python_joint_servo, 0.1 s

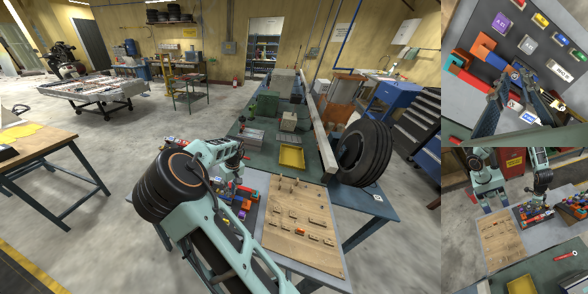R joints -80 56 -66 101 57 64 121, 439 292 88, 0 0 -100, -80 61 0, 22. Torso joints 399. Base. Camera 1 168 691, 75 30 -59, 37 -93 0
arm.servo_j([-1.393, 0.978, -1.152, 1.759, 1.002, 1.122, 2.118])
arm.gripper.move(0.022)
torso.move(0.399)
base.move(0.000, 0.000, 0.000)

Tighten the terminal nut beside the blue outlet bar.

arm.servo_j([-1.352, 0.906, -1.067, 1.753, 0.909, 1.067, 1.694])
